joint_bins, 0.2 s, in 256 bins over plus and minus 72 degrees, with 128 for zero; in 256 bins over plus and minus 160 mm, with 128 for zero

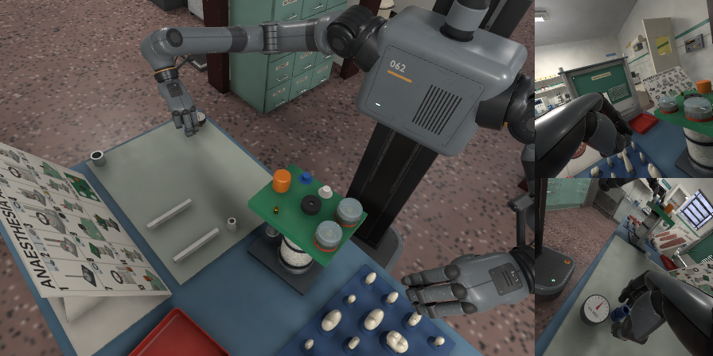R joints -15 61 29 99 102 -96 -73, 384 -508 37, 1 3 -100, 35 94 3, 36, tips 17 21 124, 26 73 125, 6 73 125, -13 40 67. L joints 11 43 7 135 66 -68 22, 529 177 236, 23 -53 -82, -84 32 -44, 0, tips 15 -38 123, 24 -49 124, 6 -50 124, -13 -51 121. Torso joints 611. Base. Camera 849 101 723, -53 -35 -77, -62 78 7

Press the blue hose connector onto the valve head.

128 128 128 128 128 128 128 66 128 131 128 127 126 128 128 125 128 128 128 128 128 128 128 128 128 128 128 0 128 128 128 128 128 128 128 128 128 128 128 128 128 128 128 128
